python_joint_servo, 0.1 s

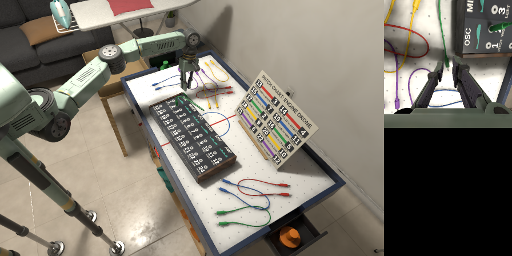R joints -19 95 93 48 73 101 76, 850 -80 827, -24 -8 -97, -93 29 21, 20. Torso joints 603. Base. Camera 154 -723 1660, 47 41 -78, 66 -75 0
arm.servo_j([-0.333, 1.666, 1.629, 0.843, 1.274, 1.761, 1.331])
arm.gripper.move(0.020)
torso.move(0.603)
base.move(0.000, 0.000, 0.000)

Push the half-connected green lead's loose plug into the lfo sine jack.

arm.servo_j([-0.333, 1.667, 1.629, 0.843, 1.274, 1.764, 1.338])
